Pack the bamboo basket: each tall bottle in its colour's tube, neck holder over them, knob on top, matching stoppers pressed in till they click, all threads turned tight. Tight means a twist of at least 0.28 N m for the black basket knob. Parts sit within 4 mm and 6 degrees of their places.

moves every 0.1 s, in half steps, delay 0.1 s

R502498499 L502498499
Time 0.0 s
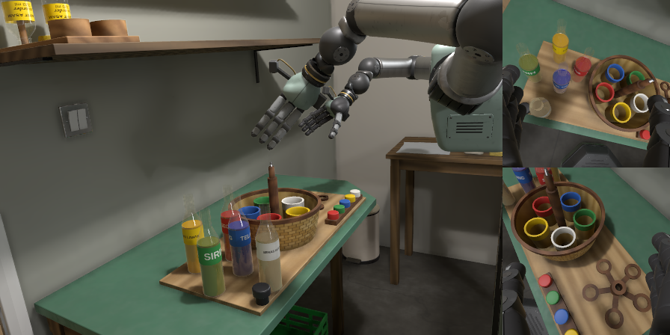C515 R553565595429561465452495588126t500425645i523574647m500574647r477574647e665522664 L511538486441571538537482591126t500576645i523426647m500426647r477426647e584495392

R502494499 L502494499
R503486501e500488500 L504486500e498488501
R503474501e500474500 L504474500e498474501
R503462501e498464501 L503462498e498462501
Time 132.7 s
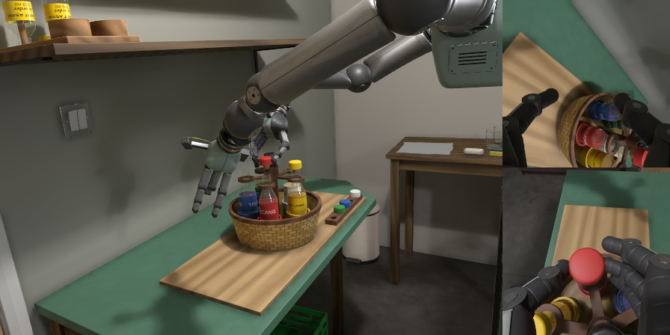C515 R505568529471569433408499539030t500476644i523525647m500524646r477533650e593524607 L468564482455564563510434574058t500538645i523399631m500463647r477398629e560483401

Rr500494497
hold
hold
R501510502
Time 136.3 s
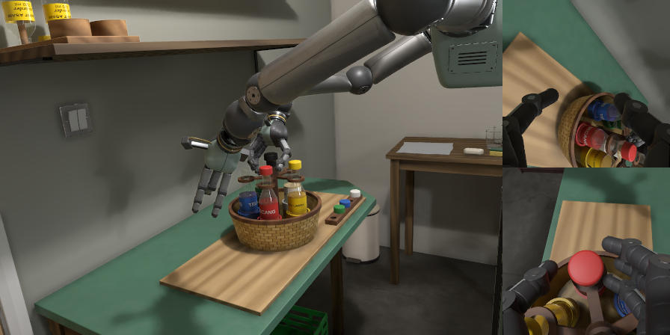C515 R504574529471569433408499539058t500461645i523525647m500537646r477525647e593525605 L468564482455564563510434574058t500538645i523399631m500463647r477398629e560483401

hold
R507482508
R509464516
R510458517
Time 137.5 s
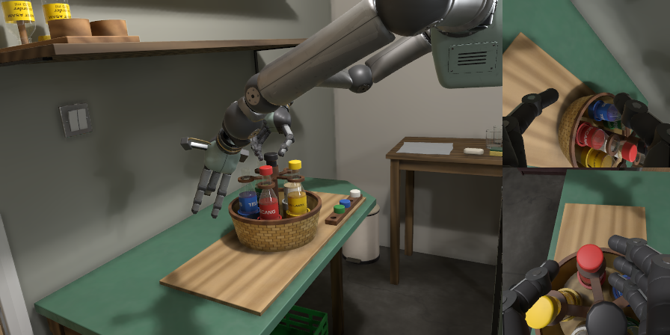C515 R509564536470568434409499541056t500462645i523542650m500536646r477542651e596525612 L468564481456564563510434574058t500538645i523399631m500463647r477398629e560483401

R591490570497514502500
R592514560497518502500i500515489m500501500
R591534549497520502500
R588554544495522503500
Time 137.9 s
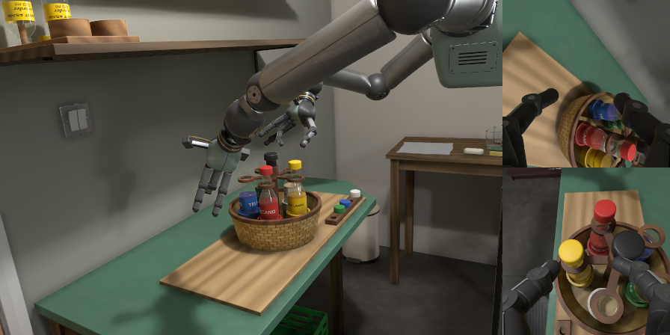C515 R528564550461567437414499552054t500463645i523602630m500535646r477601630e615534627 L468564482455564563510434574058t500538645i523399631m500463647r477398629e560483401

R581566541495522503500
R575574538496522505500
R568580537496522505500
R562586536495522503500
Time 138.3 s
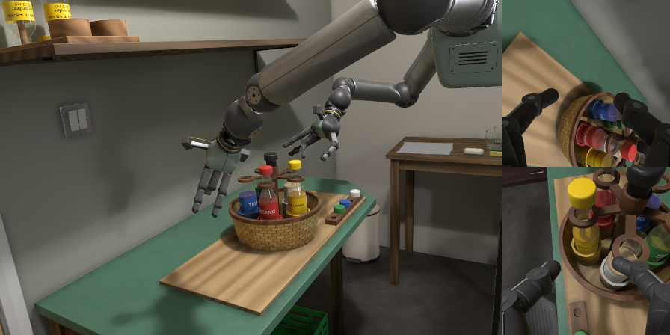C515 R545579559449564442424498565054t500463645i523603629m500535646r477602629e644545633 L468564482455564563510434574058t500538645i523399631m500463647r477398629e560483401

R559590538495524503500
R558592536496524505500e606506492
R555588535498522504500
R559592538497520502500
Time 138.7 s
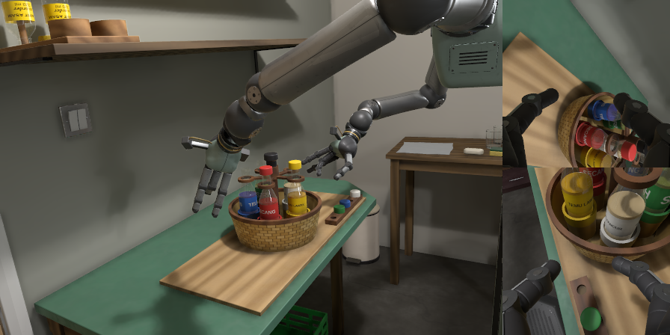C515 R557598567438561450437499577054t500463645i523603629m500535646r477602629e669548632 L468564482455564563510434574058t500538645i523399631m500463647r477398629e560483401

R555588535497518502500
R551582533498514504500
R541564527499510503500
R526538517
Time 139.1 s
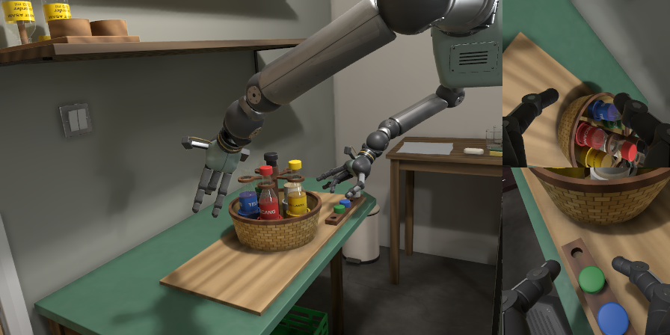C515 R568617574432559456446500584054t500463645i523603629m500535646r477602629e684548629 L468564482455564563510434574058t500538645i523399631m500463647r477398629e560483401

R511514507
hold
hold
hold
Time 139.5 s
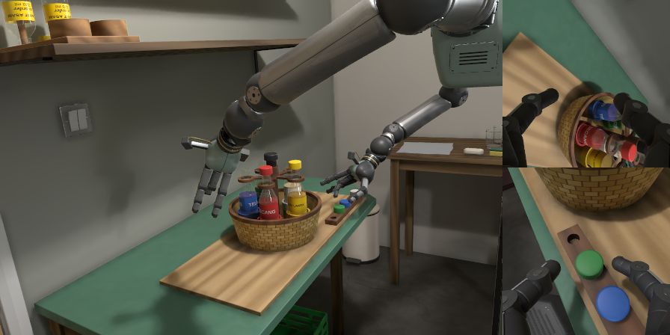C515 R570620576431559458447500585054t500463645i523603629m500535646r477602629e686548628 L468564482455564563510434574058t500538645i523399631m500463647r477398629e560483401

hold
R500498500
hold
hold
R502498499
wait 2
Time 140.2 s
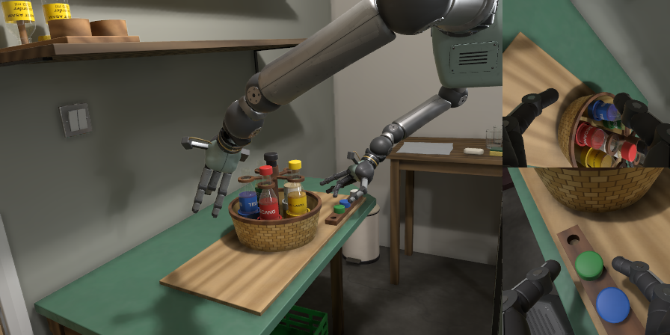C515 R569620575431559458447500585054t500463645i523603629m500535646r477602629e686548628 L468564482455564563510434574058t500538645i523399631m500463647r477398629e560483401

R495518499t500504500m500497500
R488536495t500505500m500495500
R487538494t500505500
R490532494t500505500m500495500
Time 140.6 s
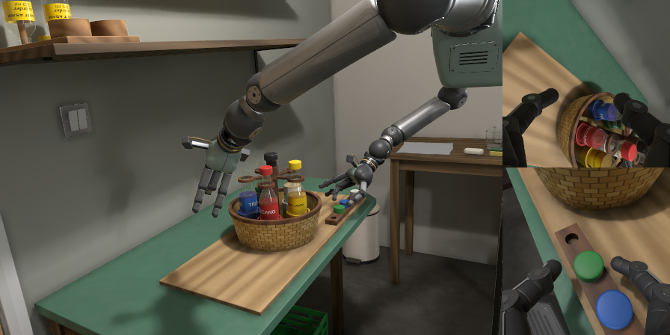C515 R568624575431559457447500585049t500466645i523603629m500533646r477602629e684550626 L468564482455564563510434574058t500538645i523399631m500463647r477398629e560483401

R496518498t500505500m500495500
Rt500505500m500495500
Rt500505500m500496500
R503498501t500505500m500496500
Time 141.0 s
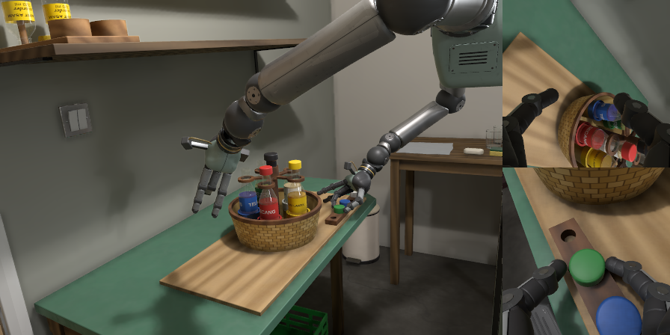C515 R566628574431559457447500585038t500471645i523603629m500527646r477602629e682552623 L468564482455564563510434574058t500538645i523399631m500463647r477398629e560483401

Rt500505500m500496500
Rt500506498i500499501m500491497r500500501
Rt500518493i500496504m500472489r500496504
Rt500529487i500494505m500457477r500494505
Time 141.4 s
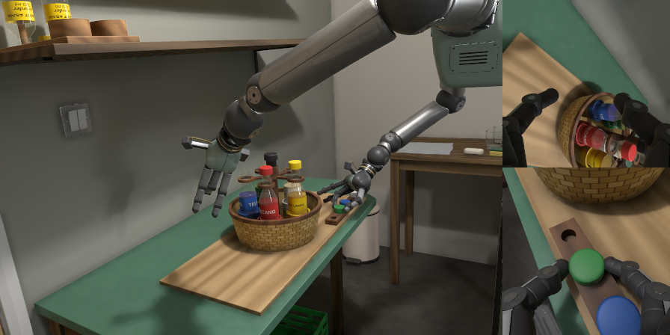C515 R566628574431559458447500585033t500474645i523602629m500525647r477603629e682552623 L468564482455564563510434574058t500538645i523399631m500463647r477398629e560483401

Rt500531485i500494505m500454473r500492506
Rt500532485i500494505m500454473r500493505
Ri500494505r500493505
Rt500531485i500493505r500493504
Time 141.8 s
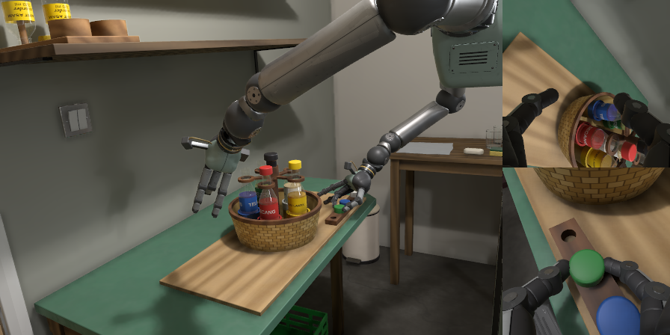C515 R566628574431559458447500585030t500476644i523596635m500524646r477594636e682552623 L468564482455564563510434574058t500538645i523399631m500463647r477398629e560483401

Rr500493504
R503494501r500493504
R503486501i500496502r500493504
R503474501i500495503r500493504
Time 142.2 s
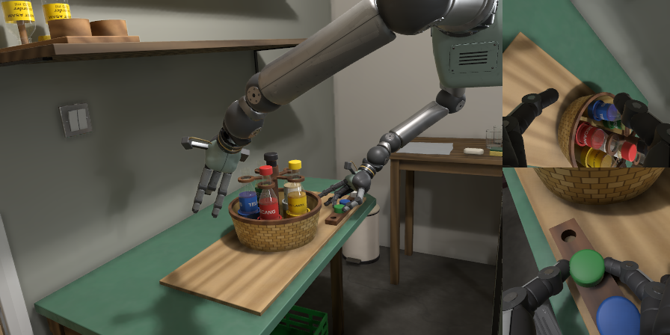C515 R566628574431559458447499585030t500476644i523589640m500524646r477586641e682552623 L468564482455564563510434574058t500538645i523399631m500463647r477398629e560483401

R501462502i500495503r500494503
R492446502i500495502
R484436500e491486524
R472426500
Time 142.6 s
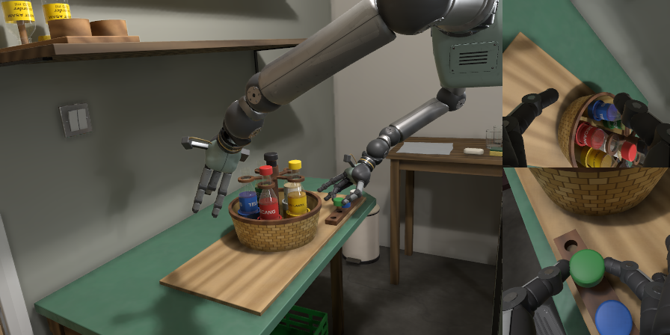C515 R566620574431559458447500585030t500476644i523583643m500524646r477579645e683550626 L468564482455564563510434574058t500538645i523399631m500463647r477398629e560483401

R464422502i500496502
R455418503500502500500
R450414501
R443412498498504501500
